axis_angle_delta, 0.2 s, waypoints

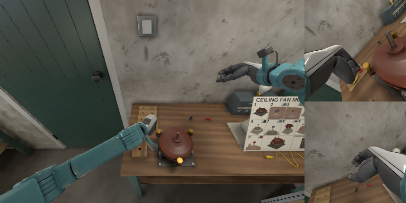R 553 -284 380, 44 63 -64, 82 -58 0, 34, tips 15 22 124, 24 72 126, 7 71 125. L 488 -11 118, 27 -20 -94, -89 32 -33, 0, tips 21 -44 80, 17 -47 124, 6 -44 74. Base. Head 0 43. Camera 137 0 631, 73 0 -68, 0 -100 0

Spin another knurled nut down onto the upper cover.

right position: -0.1 0.0 -0.1; rotation: -0.61 -0.06 0.79 0.6; gripper: 3.5; thumb: 0.0 0.0 0.0; index: 0.0 0.0 0.0; middle: 0.0 -0.1 0.0
left position: 0.1 0.0 -1.6; rotation: 0.27 -0.24 0.93 0.4; thumb: 0.0 -0.1 0.0; index: 0.0 -0.2 0.1; middle: 0.0 0.0 0.0
base: 0.1 0.0 0.1
head: -0.1 -0.1
